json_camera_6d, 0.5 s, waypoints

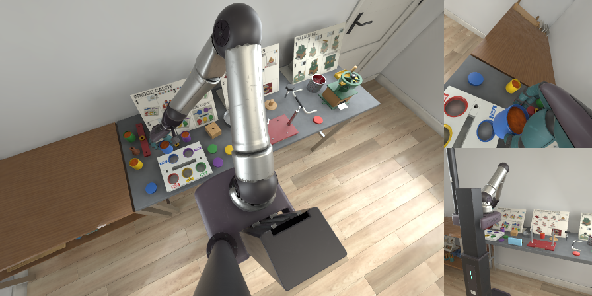R -272 -13 778, 0 43 90, -97 21 -10, 45, tips 15 15 124, 24 75 125, 6 75 125, -10 43 56, -22 42 51. Base. Camera 905, 0 -43 -90
{"arm": {"position": [-0.272, -0.013, 0.778], "rotation": [0.231, 0.878, -0.419, -0.973, 0.209, -0.098], "gripper": 0.045, "thumb": [0.015, 0.015, 0.124], "index": [0.024, 0.075, 0.125], "middle": [0.006, 0.075, 0.125], "ring": [-0.010, 0.043, 0.056], "little": [-0.022, 0.042, 0.051]}, "base": [0.000, 0.000, 0.000]}

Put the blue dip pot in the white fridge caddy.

{"arm": {"position": [-0.278, 0.037, 0.880], "rotation": [0.239, 0.878, -0.415, -0.971, 0.213, -0.108], "gripper": 0.030, "thumb": [0.016, 0.033, 0.121], "index": [0.023, 0.066, 0.123], "middle": [0.006, 0.067, 0.123], "ring": [-0.011, 0.043, 0.056], "little": [-0.022, 0.042, 0.051]}, "base": [0.000, 0.000, 0.000]}
